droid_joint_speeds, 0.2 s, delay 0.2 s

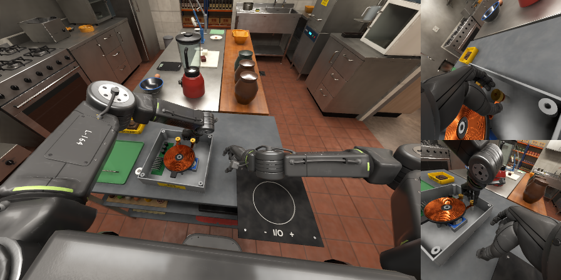R joints 77 46 -103 134 26 -57 106, 403 -25 153, -6 43 -90, 99 16 1, 40, tips 12 3 105, 13 75 105, 5 36 62, -8 34 56, -17 33 50. L joints 91 16 -125 83 67 -81 137, 561 141 73, -1 -1 -100, -48 -87 1, 36, tips 13 -14 104, 20 -64 105, 5 -63 105, -8 -34 55, -18 -33 50. Torso joints 824. Base. Head 6 51. Camera 130 7 628, 62 6 -78, 10 -99 0

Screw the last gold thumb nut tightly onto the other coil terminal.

[-0.01, 0.01, 0.00, 0.00, -0.01, 0.01, 0.00, 0.51, 0.000, 0.000, 0.000, 0.000, 0.000, 0.000, 0.000, 0.000, 0.000, 0.000, 0.000, 0.000, 0.000, 0.000, 0.000, 0.06, -0.07, -0.15, -0.01, 0.13, 0.10, 0.01, 0.54, 0.000, 0.000, 0.000, 0.000, 0.000, 0.000, 0.000, 0.000, 0.000, 0.000, 0.000, 0.000, 0.000, 0.000, 0.000, 0.003, 0.000, 0.000, 0.00, 0.00, 0.00]
